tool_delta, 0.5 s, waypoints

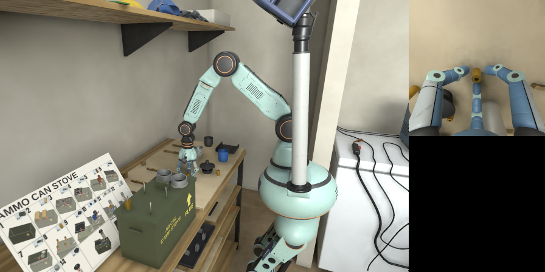R -83 624 1166, -1 100 1, -80 -1 60, 34, tips 0 -25 146, 22 13 146, -22 13 147. Base. Camera 659, 0 34 94, 100 0 0

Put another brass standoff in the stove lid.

R500500500500500500490t500504500i496498500m505497500 B500500500
